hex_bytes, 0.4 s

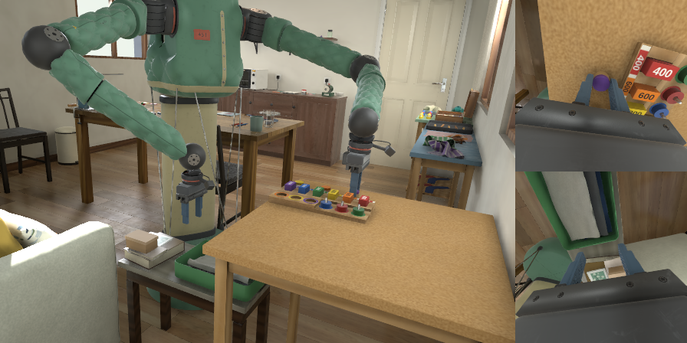R -195 511 1174, 0 100 0, -46 0 -89, 60. L 315 362 1090, 0 100 0, -46 0 -89, 29. Base. Camera 1151, 1 28 96, 100 -5 0

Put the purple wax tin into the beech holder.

8008008008008008007527F081F69A800800800C7D800800800
